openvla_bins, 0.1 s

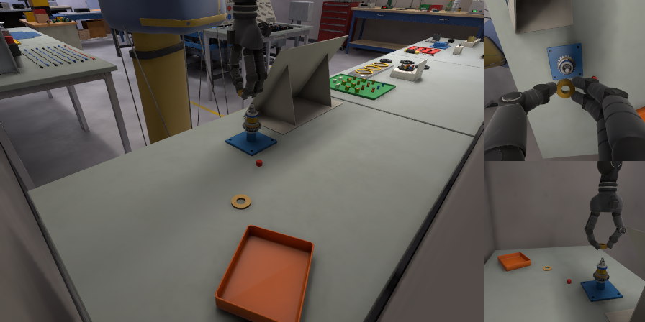R 7 -204 749, 0 83 55, 55 46 -70, 25, tips 0 -24 176, 15 23 178, -15 24 178. Base. Camera 425, 0 -83 -55

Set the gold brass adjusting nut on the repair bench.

119 132 124 128 140 136 18 128 128 128 128 128 128 128 128 128 128 128 128
